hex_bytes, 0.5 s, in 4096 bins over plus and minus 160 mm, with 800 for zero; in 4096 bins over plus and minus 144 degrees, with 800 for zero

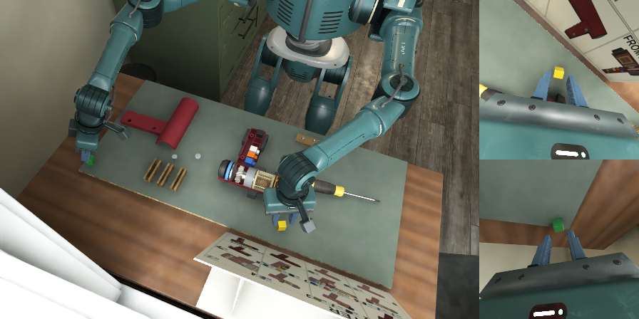R -391 769 500, -38 92 -4, 10 0 -99, 32. L 135 776 311, 1 100 -9, -100 0 -9, 32. Base. Camera 839, 3 85 53, 100 -3 0

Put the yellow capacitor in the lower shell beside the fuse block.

800800800800800800B537EA7FB8F98048017FDB6A800800800
